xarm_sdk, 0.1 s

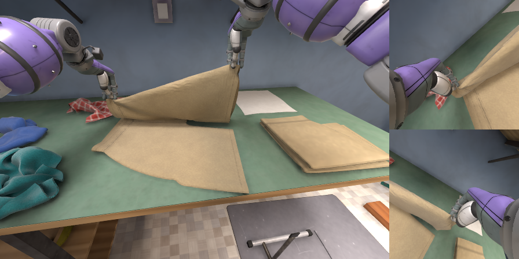R 698 -198 246, 0 0 -100, 99 -12 0, 0, tips 14 47 121, 21 55 125, 4 55 125, -12 49 122. L 772 210 132, 0 0 -100, -98 18 0, 0, tips 15 -52 119, 22 -55 125, 3 -51 123, -12 -49 122. Base. Head -8 35. Camera 217 -12 354, 81 -11 -57, -14 -99 0
right.set_servo_cartesian([697.9, -197.6, 245.7, 180.0, 0.0, 83.4])
right.set_gripper_position(0)
right.move_thumb(13.7, 47.0, 121.1)
right.move_index(21.4, 55.3, 125.4)
right.move_middle(4.0, 55.0, 124.7)
right.move_ring(-12.3, 49.1, 121.9)
left.set_servo_cartesian([772.2, 210.3, 132.2, -179.9, 0.2, -100.1])
left.set_gripper_position(0)
left.move_thumb(14.9, -52.4, 119.3)
left.move_index(21.9, -55.1, 125.4)
left.move_middle(2.9, -51.3, 123.1)
left.move_ring(-12.2, -48.8, 121.7)
base.move(0.0, 0.0, 0.0)
head.move(-8.0, 35.0)

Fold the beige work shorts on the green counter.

right.set_servo_cartesian([679.1, -195.3, 242.5, 180.2, -0.1, 83.4])
right.move_thumb(20.7, 76.1, 102.8)
right.move_index(19.5, 31.2, 113.4)
right.move_middle(4.9, 43.0, 118.7)
right.move_ring(-12.3, 49.9, 121.9)
left.set_servo_cartesian([763.6, 213.6, 130.1, -179.9, 0.0, -100.2])
left.move_thumb(20.2, -77.1, 103.3)
left.move_index(19.2, -31.7, 113.4)
left.move_middle(4.3, -44.2, 119.8)
base.move(0.1, 0.0, 0.0)
